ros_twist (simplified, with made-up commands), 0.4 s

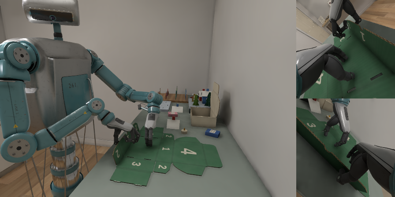R 399 -65 40, 14 2 -99, 98 13 14, 29, tips 17 16 107, 16 77 107, 6 44 74. L 478 41 17, 1 0 -100, -8 100 0, 52, tips 15 -13 124, 21 -80 125, 4 -80 125. Base. Camera 628 -704 412, -20 95 -23, 98 21 1

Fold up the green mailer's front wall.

right_twist: {linear: {x: 0.098, y: -0.004, z: -0.017}, angular: {x: 0.00, y: 0.00, z: -0.11}}
right_gripper: {position: 0.027}
right_thumb: {thumb_x: -0.001, thumb_y: 0.003, thumb_z: -0.001}
right_index: {index_x: 0.000, index_y: 0.000, index_z: 0.000}
right_middle: {middle_x: 0.000, middle_y: 0.000, middle_z: 0.000}
left_twist: {linear: {x: 0.000, y: 0.000, z: 0.000}, angular: {x: 0.00, y: 0.00, z: 0.00}}
left_gripper: {position: 0.037}
left_thumb: {thumb_x: 0.000, thumb_y: 0.000, thumb_z: 0.000}
left_index: {index_x: 0.000, index_y: 0.000, index_z: 0.000}
left_middle: {middle_x: 0.000, middle_y: 0.000, middle_z: 0.000}
cmd_vel: {linear: {x: 0.000, y: 0.000}, angular: {z: 0.000}}
